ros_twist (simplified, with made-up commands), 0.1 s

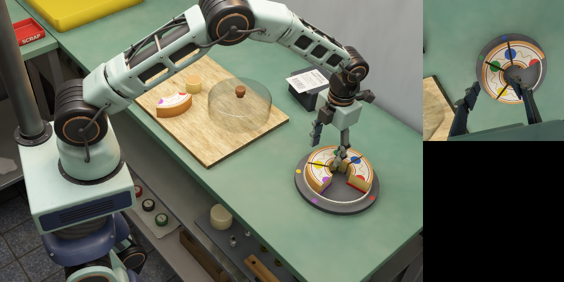R 625 -76 81, 0 2 -100, 22 -98 -2, 76. Base. Camera -21 -823 1054, 27 65 -71, 93 -37 1

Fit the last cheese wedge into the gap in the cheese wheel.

twist: {linear: {x: -0.060, y: 0.071, z: 0.171}, angular: {x: 0.00, y: 0.00, z: 0.00}}
gripper: {position: 0.076}
cmd_vel: {linear: {x: 0.000, y: 0.000}, angular: {z: 0.00}}
